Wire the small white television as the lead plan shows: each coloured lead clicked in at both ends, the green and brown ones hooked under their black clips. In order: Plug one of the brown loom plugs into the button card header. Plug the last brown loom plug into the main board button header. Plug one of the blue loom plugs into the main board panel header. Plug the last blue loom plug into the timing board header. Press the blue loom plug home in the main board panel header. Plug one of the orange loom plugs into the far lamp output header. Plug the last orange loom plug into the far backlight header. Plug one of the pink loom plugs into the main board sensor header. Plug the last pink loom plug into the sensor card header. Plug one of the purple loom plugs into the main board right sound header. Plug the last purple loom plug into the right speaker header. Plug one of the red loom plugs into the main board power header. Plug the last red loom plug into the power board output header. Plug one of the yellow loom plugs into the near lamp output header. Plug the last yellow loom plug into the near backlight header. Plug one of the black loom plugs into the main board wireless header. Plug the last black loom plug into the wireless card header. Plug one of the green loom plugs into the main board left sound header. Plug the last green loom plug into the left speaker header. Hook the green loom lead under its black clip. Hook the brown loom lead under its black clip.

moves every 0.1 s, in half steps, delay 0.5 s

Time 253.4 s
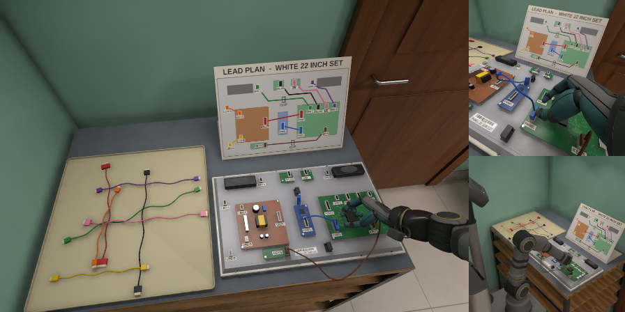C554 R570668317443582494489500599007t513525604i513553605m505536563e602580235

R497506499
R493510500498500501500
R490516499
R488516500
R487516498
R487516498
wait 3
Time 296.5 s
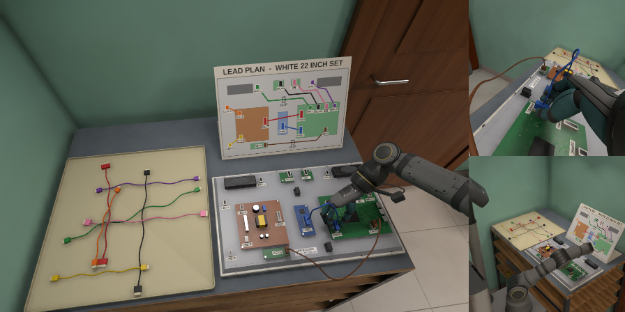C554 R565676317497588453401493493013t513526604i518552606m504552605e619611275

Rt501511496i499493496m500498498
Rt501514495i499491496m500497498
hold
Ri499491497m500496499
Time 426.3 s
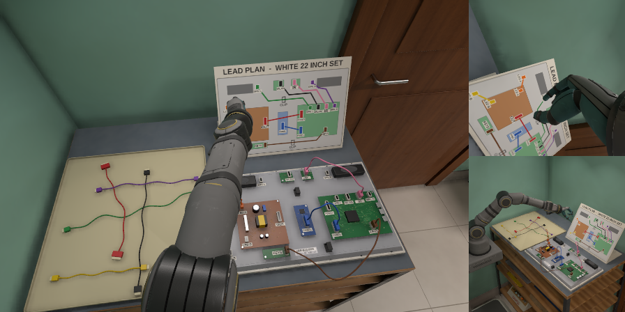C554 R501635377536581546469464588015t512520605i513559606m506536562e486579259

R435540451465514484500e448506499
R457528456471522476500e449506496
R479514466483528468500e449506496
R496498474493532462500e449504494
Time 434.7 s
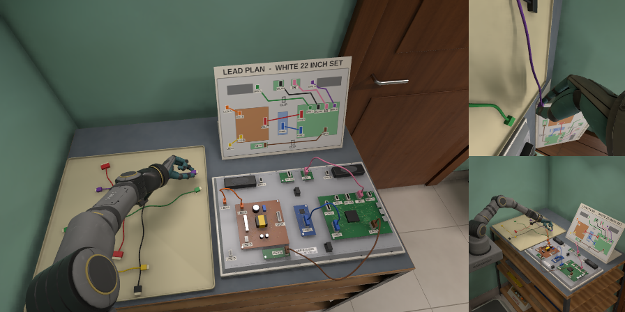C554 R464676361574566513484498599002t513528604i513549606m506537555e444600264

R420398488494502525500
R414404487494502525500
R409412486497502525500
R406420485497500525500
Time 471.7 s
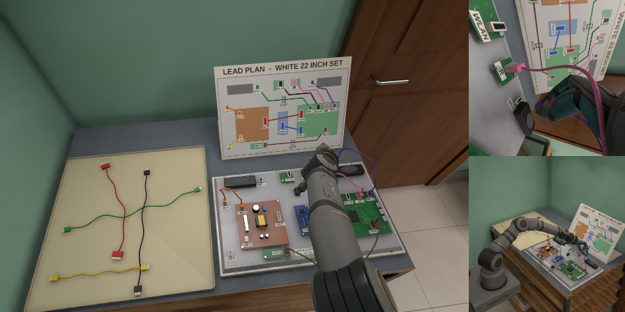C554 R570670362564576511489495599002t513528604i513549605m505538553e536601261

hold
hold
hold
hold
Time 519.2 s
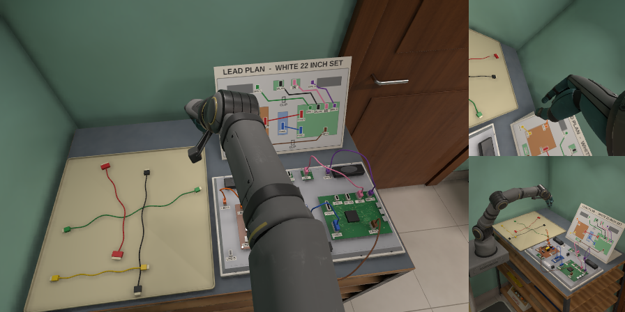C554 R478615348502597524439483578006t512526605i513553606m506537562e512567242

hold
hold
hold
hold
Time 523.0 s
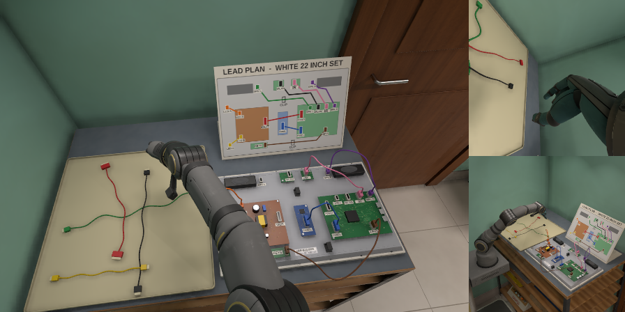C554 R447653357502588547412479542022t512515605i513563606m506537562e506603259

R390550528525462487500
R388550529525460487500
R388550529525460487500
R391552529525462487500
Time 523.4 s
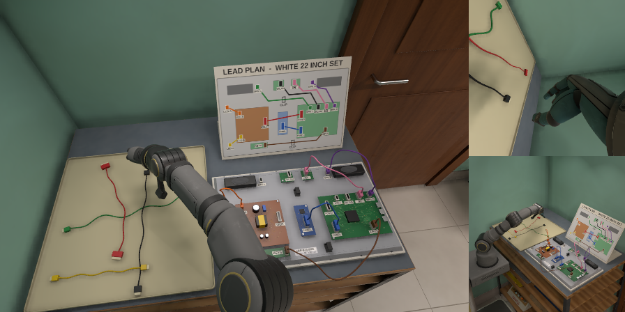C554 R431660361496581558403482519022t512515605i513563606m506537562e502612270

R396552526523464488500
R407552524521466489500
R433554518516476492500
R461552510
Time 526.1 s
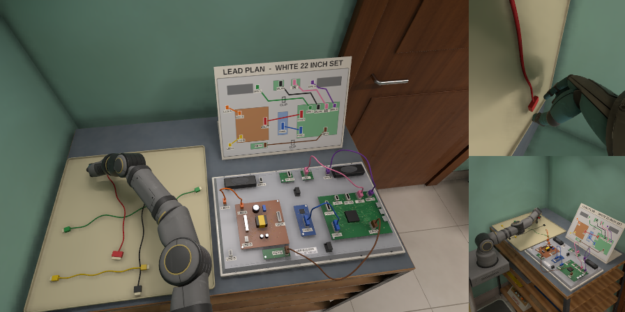C554 R392684372471563572407500463022t512515605i513563606m506537562e473646284

hold
hold
Rt501506500i500496500
Rt501508500i500494500
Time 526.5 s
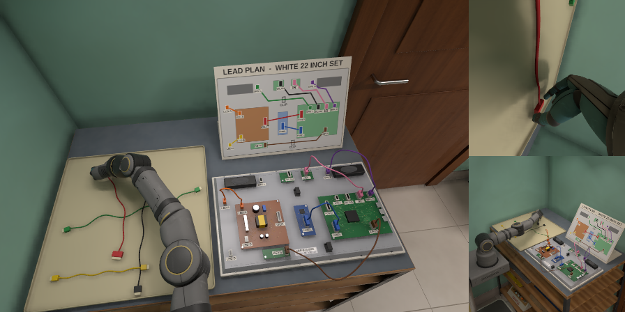C554 R393687371467562571410500457022t512515605i513563606m506537562e472649284

Ri500493500
Rt500507499i500493499
Rt500502499i500497499
Rt501506498i501493498m500500499
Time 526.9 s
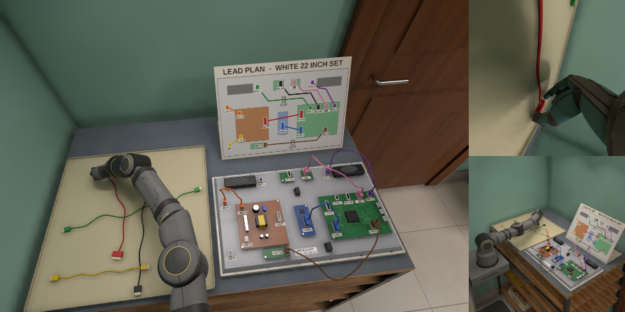C554 R392687371466562571410500457022t512515605i513563606m506537562e471650284

Rt501509498i501491498m500500497
Rt501506499i501494499
Rm500500497
Ri501495499m500500497
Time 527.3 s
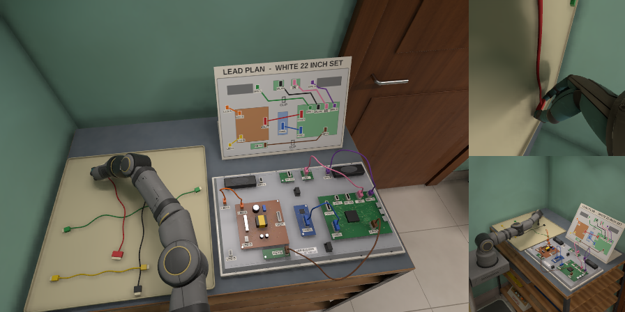C554 R392687371467562571410500457013t512521605i512558606m506537562e471650284

hold
hold
R502490499
R502480499
R503464501
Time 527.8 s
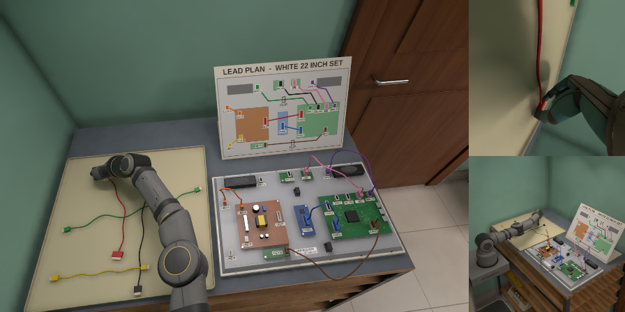C554 R392687371467562571410500457013t513522605i513557605m506537559e471650284

R502456499
R502464499
R502478499
hold
hold
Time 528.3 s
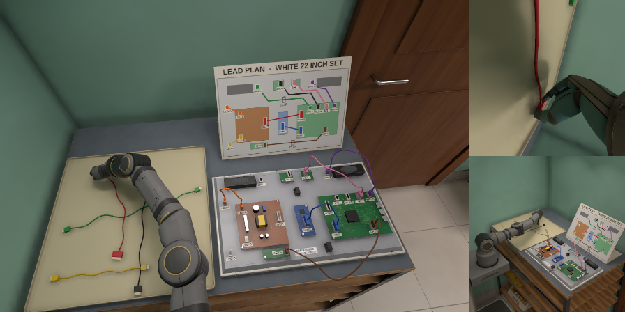C554 R393686371467562571410500457013t513522605i513557605m506537557e472649284

R500498500
hold
hold
hold
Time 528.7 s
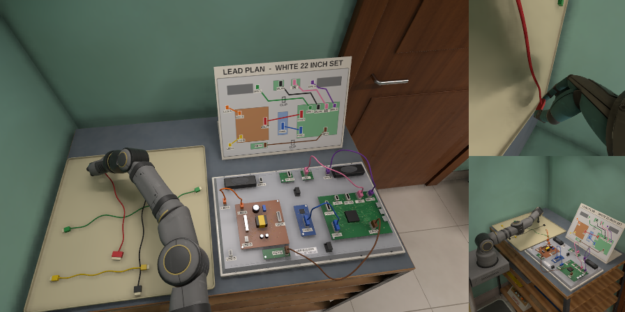C554 R393681371467562571410500457013t513522605i513557605m506537557e472646284

hold
hold
R512464493495514503500t500510498i501491498m500500499
R524430485490528506500t500511497i501489497m500500498
R534402479485538509500t501512497i502488497
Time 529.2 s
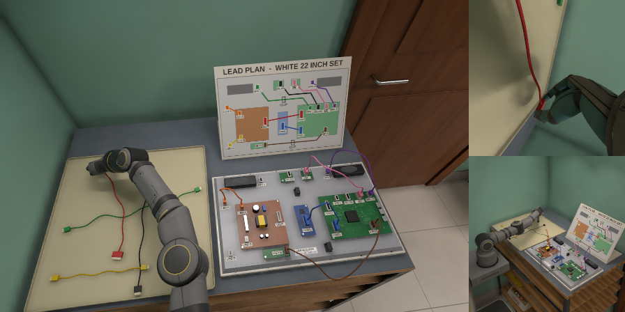C554 R393680371467562571410500457013t513522605i513557605m506537557e472646284

R539400476482542509500m500500498
R538400474480542510500t502514496i502485496m500500498
R541402470480542510500t502516495i502483495
R541404463480542510500t502519494i502481494m500501498
R543408455482542509500t502521493i503479493e517386433
R544412449482544509500t502523492i503477491
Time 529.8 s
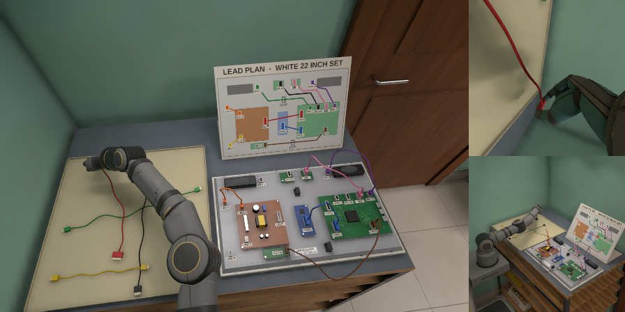C554 R395672370473564572405496468012t512522604i513557605m506537556e480638284

R547416447482544509500
R547420443480544510500
R548424440482544509500t503523492
R548430433482544509500
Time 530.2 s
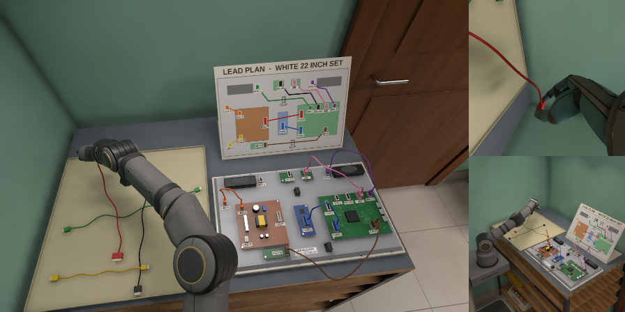C554 R403654364488572569401488496012t513523604i513557605m506538553e486614275

R549436430482544509500
R548440426480542510500
R550442425482542509500
R547450424482540509500
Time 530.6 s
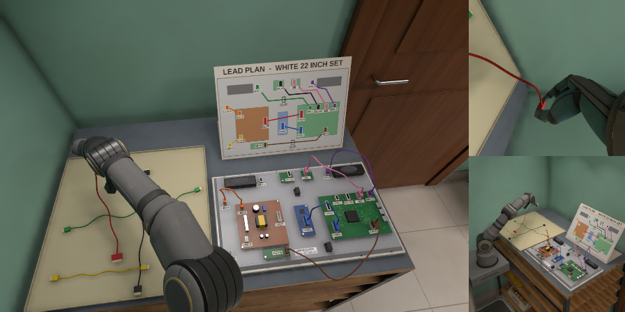C554 R410642356499577564403484518012t512523604i513556605m506538553e486601264

R544458423484540508500
R538470425484538508500
R537476426484536508500
R536480429484534508500
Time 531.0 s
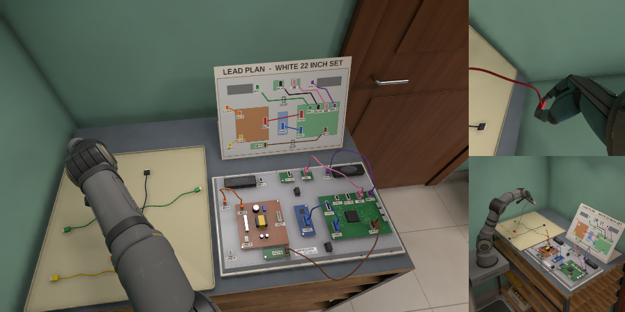C554 R418631344509583555412482543012t513523604i512556605m506538553e483589246

R538482428484532508500
R538482428485532507500
R535484431484530505500
R525488452488522503500
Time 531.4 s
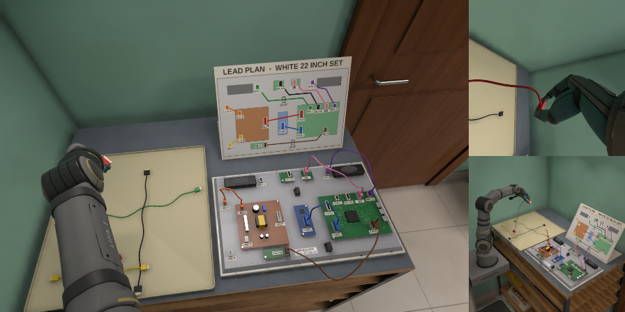C554 R425624331516588544425482564012t513523605i512556605m506538553e478584228

hold
R505498492
Rt501517495i503484495
R503498501500500500500t500511497i502490497
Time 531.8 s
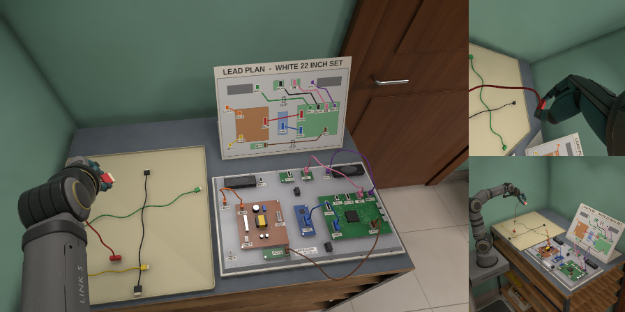C554 R432621317519593532442485580012t513523605i512556605m506538553e469585209

R501498502
hold
R504496502t501510497
R507490503498502501500
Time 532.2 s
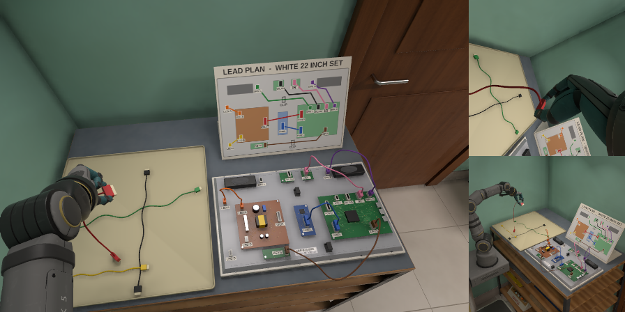C554 R434620312520594526448488585012t513523605i513556605m506538553e468586206

R511480503498504501500
R518470503497506502500
R526462505497508502500
R535458507497510502500
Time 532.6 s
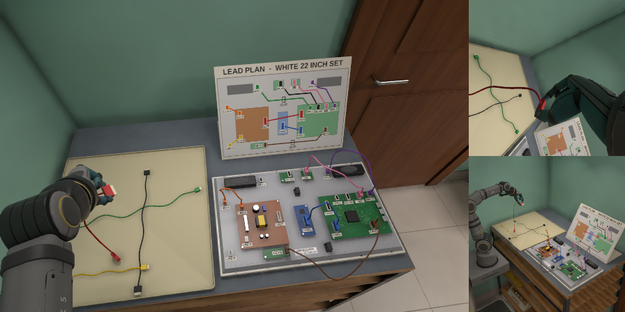C554 R434619312520594526448488585012t512523604i513557605m506538553e468586206

R545456508497512502500
R556454508494512501500
R569454509492514502500
R582456511492516502500
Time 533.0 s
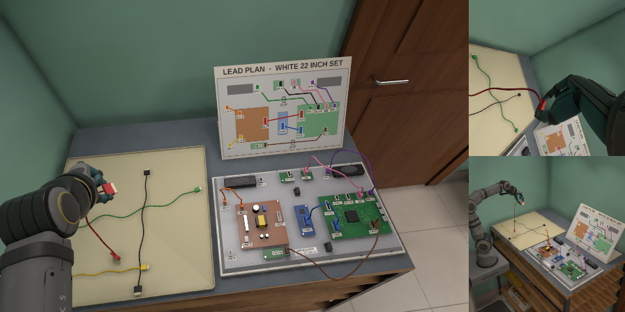C554 R435617312520595525450488586013t512522604i513557605m506538553e468586207

R590460513493516504500
R597466513493516504500e504498514
R604474513493516504500t502511497
R612482514494516501500t502514497i501487497
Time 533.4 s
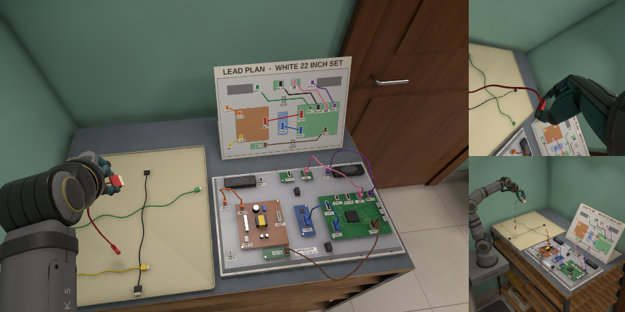C554 R442610313521595522455489589013t512522604i513557605m506538553e469585208

R616492513494514501500t502516496i502484496
R619496514494514501500t502518495i502482495
R619498514495514503500t502520494i503480493
R620500516495514503500t502522492i503478491
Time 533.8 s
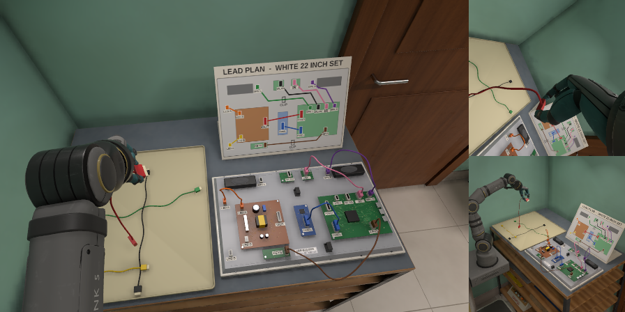C554 R455603314520597516463492593013t512522604i513557605m506538553e471585210

R620500516495512503500t502523492
R619502518496510500500
R619500521496510500500i504478492
R617502522496508500500
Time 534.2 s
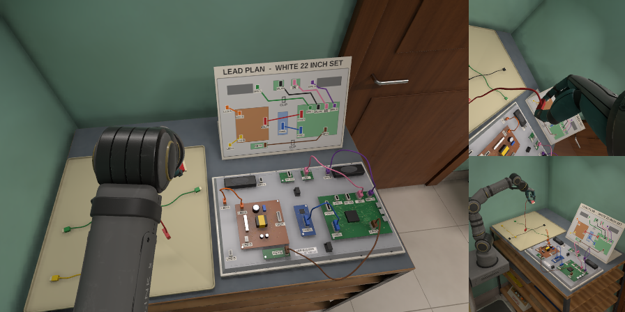C554 R477601316520598510472495596012t513523604i513557605m506538553e474584214

R617502527497510502500
R615506530497510502500
R610508533497510502500
R605514537498508501500
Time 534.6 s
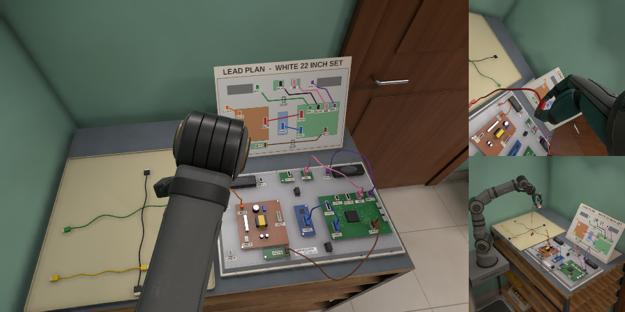C554 R494601317518598507478497598012t513523604i512556605m506538553e477583219

R596516537498508501500
R589520537497508499500
R576522536
R565524533497506499500
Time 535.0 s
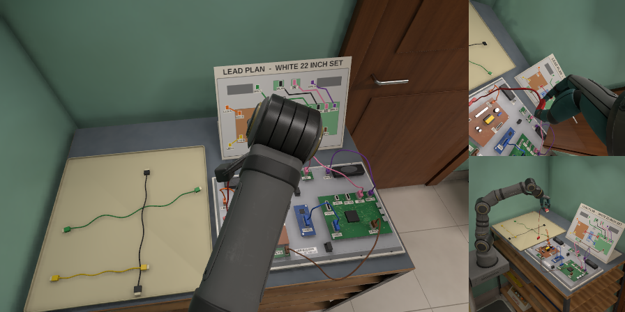C554 R515601322518598503484500599012t513523604i513556605m506538553e487584230

R554518530498506501500
R543512525498506501500
R533506520t502519494i503482494
R523502514t501512497i502489497
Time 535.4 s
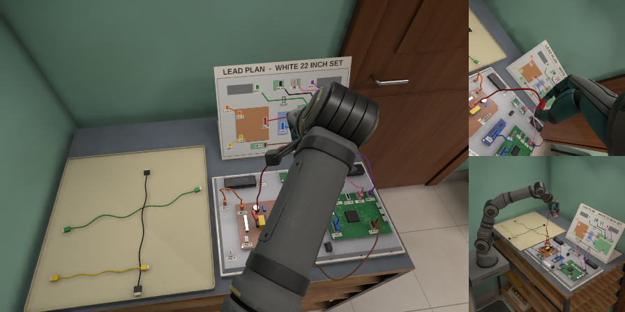C554 R531604327517599501488501599012t513523604i513556605m506538553e496588239

R512500509t501511497i502490497
R506500506
hold
Rt500510497
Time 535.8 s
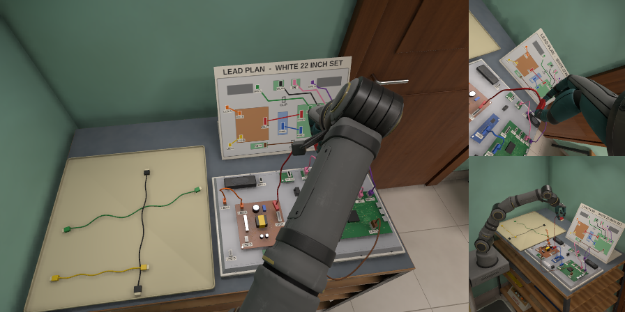C554 R540607332516599499491503600012t513523604i513556605m506538553e502592246

hold
hold
hold
hold
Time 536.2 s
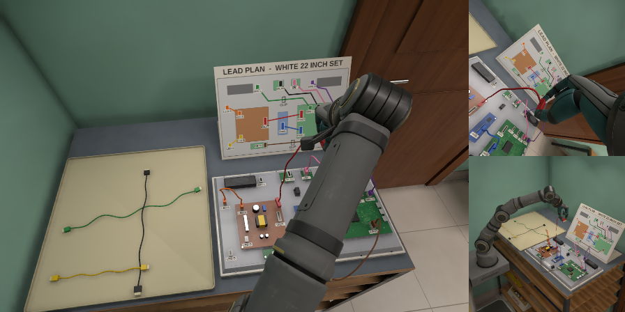C554 R542607333516599499492503600012t513523604i513557605m506538553e503594248

hold
hold
hold
Rt502511498
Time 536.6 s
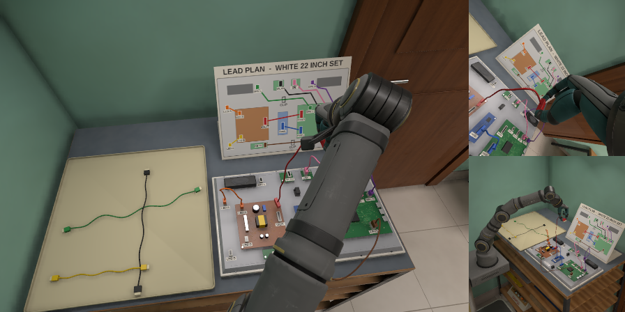C554 R542607333516599499492503600013t512522604i513557605m506538553e503594248

hold
hold
R496502500
R493506500
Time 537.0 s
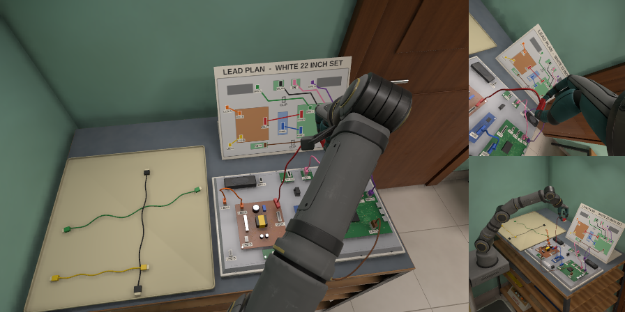C554 R542607333516599499492503600013t512522604i513557605m506538553e503594248

R490510499
R490512499
R490516499
R490516499
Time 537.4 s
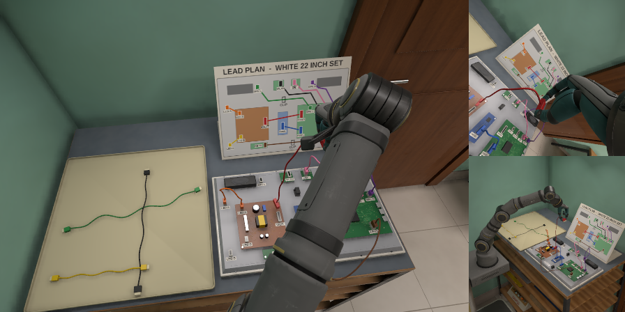C554 R542607333516599499492503600013t513522605i513557605m506538553e503594248

R493516500
R497516499
R500516500
R501516502
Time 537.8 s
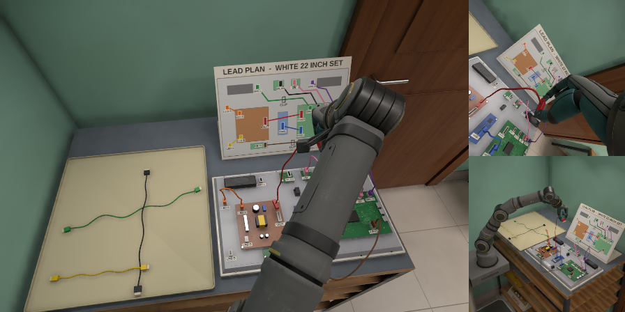C554 R541609333516599499492503600013t513522605i513557605m506538553e501592246

R501512502
hold
R500502500
hold
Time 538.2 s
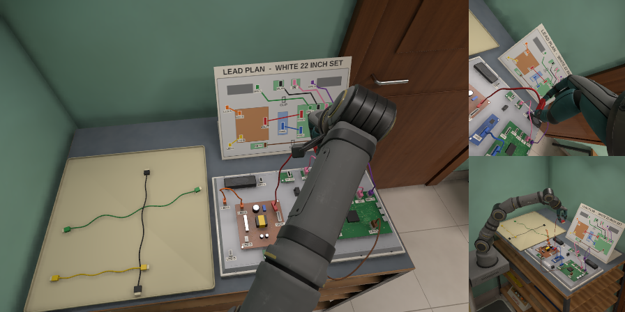C554 R540611333516599499492503600013t513522605i513557605m506538553e500591245

hold
hold
hold
R496500500 B500499500
